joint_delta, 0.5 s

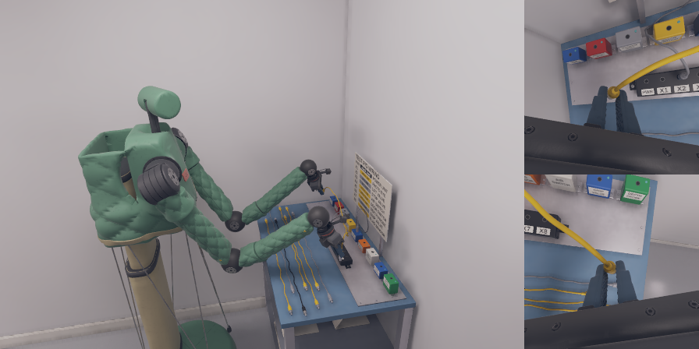R joints 23 -10 18 112 -13 -105 -44, 779 -343 199, 42 -7 -90, 32 -92 22, 13. L joints 27 -10 -3 101 -25 -102 -30, 858 179 218, 43 25 -87, -32 -85 -41, 14. Torso joints 907. Base. Camera 362 -1459 1135, 9 90 -42, 99 -13 -7

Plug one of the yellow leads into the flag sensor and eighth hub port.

R501498472465601524662487 L570481465392679521618486 B500500500
